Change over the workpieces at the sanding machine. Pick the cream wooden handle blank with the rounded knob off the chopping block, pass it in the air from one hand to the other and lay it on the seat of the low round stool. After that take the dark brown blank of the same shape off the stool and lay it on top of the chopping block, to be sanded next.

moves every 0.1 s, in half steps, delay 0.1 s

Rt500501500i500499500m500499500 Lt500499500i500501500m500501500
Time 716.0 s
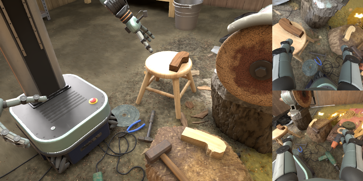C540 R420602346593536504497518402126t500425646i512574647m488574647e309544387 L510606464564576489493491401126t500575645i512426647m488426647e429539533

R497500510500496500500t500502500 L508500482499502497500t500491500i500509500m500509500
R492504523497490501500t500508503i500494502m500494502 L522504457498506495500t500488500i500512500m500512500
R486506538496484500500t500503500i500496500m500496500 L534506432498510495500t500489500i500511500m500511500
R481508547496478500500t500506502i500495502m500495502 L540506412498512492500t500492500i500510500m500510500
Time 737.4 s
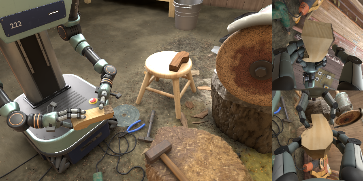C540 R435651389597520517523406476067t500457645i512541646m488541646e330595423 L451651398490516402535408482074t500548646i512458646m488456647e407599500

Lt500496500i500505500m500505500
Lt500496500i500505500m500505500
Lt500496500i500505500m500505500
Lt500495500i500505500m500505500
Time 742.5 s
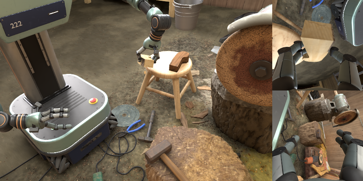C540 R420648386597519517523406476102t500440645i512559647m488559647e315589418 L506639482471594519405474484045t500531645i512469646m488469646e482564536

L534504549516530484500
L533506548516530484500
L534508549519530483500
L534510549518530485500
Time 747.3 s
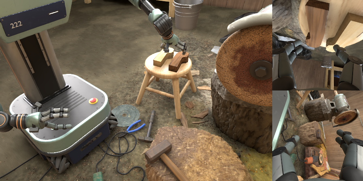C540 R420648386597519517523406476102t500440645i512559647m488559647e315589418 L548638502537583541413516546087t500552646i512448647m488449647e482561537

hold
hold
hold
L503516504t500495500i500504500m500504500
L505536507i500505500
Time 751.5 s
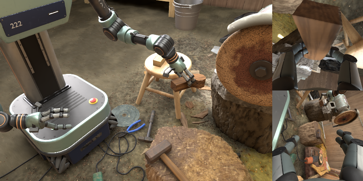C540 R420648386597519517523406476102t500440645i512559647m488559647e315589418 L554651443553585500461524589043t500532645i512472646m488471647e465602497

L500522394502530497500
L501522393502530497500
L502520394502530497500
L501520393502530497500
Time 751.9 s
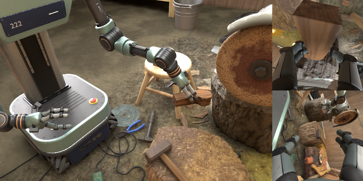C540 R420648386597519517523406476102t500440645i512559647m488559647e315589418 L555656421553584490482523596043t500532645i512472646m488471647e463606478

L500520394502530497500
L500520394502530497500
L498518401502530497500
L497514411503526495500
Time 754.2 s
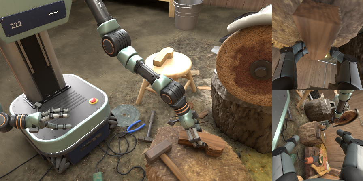C540 R420648386597519517523406476102t500440645i512559647m488559647e315589418 L555670373549582470530517594043t500532645i512472646m488471647e474592442

L499512502501500498500
L499506502
hold
hold
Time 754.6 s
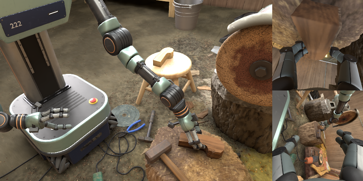C540 R420648386597519517523406476102t500440645i512559647m488559647e315589418 L556673373550581470531516594043t500532645i512472646m488471647e475590440

Lt500481495i500515496m500516496
L499504502t500493499i500505499m500505499
Lt500501500i500499500m500499500
L496498503t500502500i500498500m500498500
L492480507t500503500i500497500m500497500
L484456512t500504500i500496500m500496500
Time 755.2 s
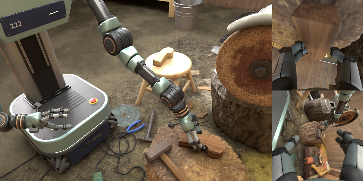C540 R420648386597519517523406476102t500440645i512559647m488559647e315589418 L556673373550581470531516594047t500534645i512470647m488469647e475591441

L477438517t500512500i500486500m500487500
L468430524t500516500i500482500m500482500
L463434530t500512500m500486500
L460442535
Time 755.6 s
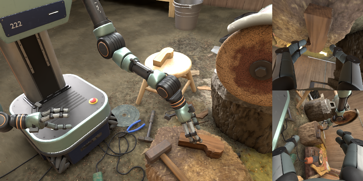C540 R420648386597519517523406476102t500440645i512559647m488559647e315589418 L551661376550581470531516594069t500545645i512458647m488458647e465599448

L460450535
L464458532
L467466530
L473470528
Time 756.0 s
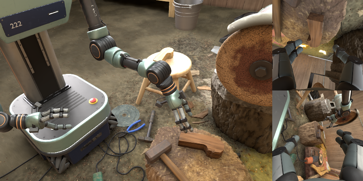C540 R420648386597519517523406476102t500440645i512559647m488559647e315589418 L542651384550581470531516594083t500551645i512451647m488451647e455604455

L484480516
L494492506
hold
hold
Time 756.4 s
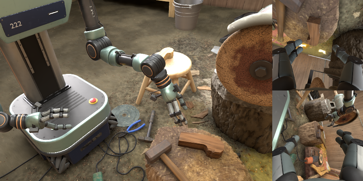C540 R420648386597519517523406476102t500440645i512559647m488559647e315589418 L538647387550581470531516594083t500551645i512451647m488451647e451606458

L500498500
hold
hold
hold
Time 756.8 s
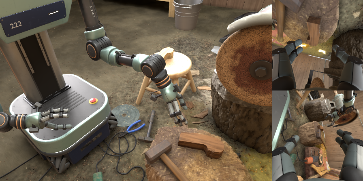C540 R420648386597519517523406476102t500440645i512559647m488559647e315589418 L539647387550581470531516594083t500551645i512451647m488451647e451606458

hold
hold
hold
hold
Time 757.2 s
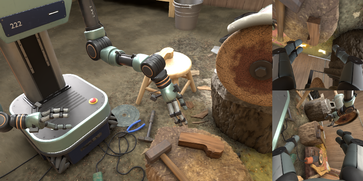C540 R420648386597519517523406476102t500440645i512559647m488559647e315589418 L539647387550581470531516594083t500551645i512451647m488451647e451606458

done
